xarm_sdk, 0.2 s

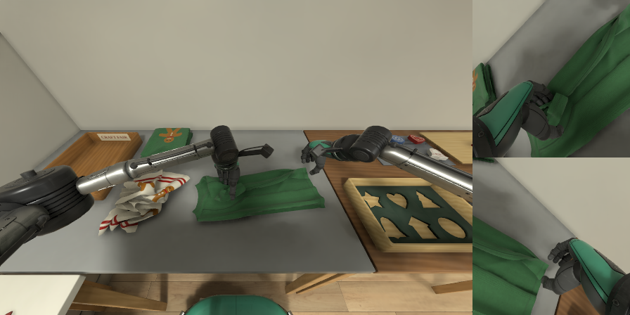R 522 -256 75, 4 1 -100, 99 15 5, 38, tips 15 22 124, 21 75 125, 4 76 125, -13 75 121, -28 77 109. L 453 10 39, -35 -1 -94, -94 0 35, 60, tips 15 -9 124, 21 -84 125, 4 -84 125, -12 -85 122, -27 -87 109. Base. Head 0 36. Camera 150 0 481, 71 0 -70, 0 -100 0
right.set_servo_cartesian([521.7, -255.6, 74.6, 177.4, -0.5, 98.5])
right.set_gripper_position(336)
right.move_thumb(15.1, 22.3, 124.0)
right.move_index(21.1, 74.7, 125.1)
right.move_middle(3.8, 75.8, 125.2)
right.move_ring(-12.6, 74.6, 121.5)
right.move_little(-27.9, 77.2, 109.2)
left.set_servo_cartesian([452.6, 10.5, 38.5, 159.4, -0.3, -89.9])
left.set_gripper_position(530)
left.move_thumb(14.9, -9.3, 124.4)
left.move_index(21.1, -84.0, 125.4)
left.move_middle(3.7, -84.2, 125.2)
left.move_ring(-12.5, -84.9, 121.8)
left.move_little(-27.1, -87.2, 109.0)
base.move(0.0, 0.0, 0.0)
head.move(-0.1, 36.1)

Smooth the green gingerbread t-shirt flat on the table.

right.set_servo_cartesian([520.5, -237.9, 77.5, 175.3, -0.5, 106.6])
right.set_gripper_position(340)
right.move_thumb(15.1, 22.7, 124.1)
right.move_index(21.1, 74.2, 125.1)
right.move_middle(3.8, 74.1, 125.2)
right.move_ring(-12.6, 72.7, 121.5)
right.move_little(-27.9, 73.7, 109.2)
left.set_gripper_position(527)
left.move_thumb(15.2, -9.9, 124.3)
left.move_middle(3.7, -83.5, 125.3)
left.move_ring(-12.4, -85.1, 121.8)
left.move_little(-27.0, -87.2, 109.0)
